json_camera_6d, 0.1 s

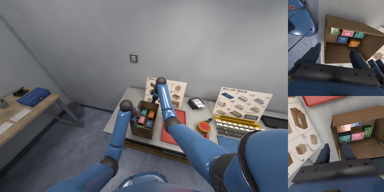R 89 43 872, -17 65 74, -29 69 -67, 42. L -46 184 729, 25 57 79, 25 -82 51, 94. Base. Camera 881, 0 -70 -72
{"right": {"position": [0.089, 0.043, 0.872], "rotation": [0.944, 0.323, -0.072, -0.286, 0.685, -0.670], "gripper": 0.042}, "left": {"position": [-0.046, 0.184, 0.729], "rotation": [-0.937, -0.064, 0.344, 0.245, -0.822, 0.513], "gripper": 0.094}, "base": [0.000, 0.000, 0.000]}

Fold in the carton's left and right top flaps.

{"right": {"position": [0.090, 0.064, 0.892], "rotation": [0.943, 0.324, -0.072, -0.286, 0.686, -0.669], "gripper": 0.042}, "left": {"position": [-0.046, 0.199, 0.752], "rotation": [-0.940, -0.075, 0.332, 0.269, -0.764, 0.587], "gripper": 0.094}, "base": [0.000, 0.000, 0.000]}
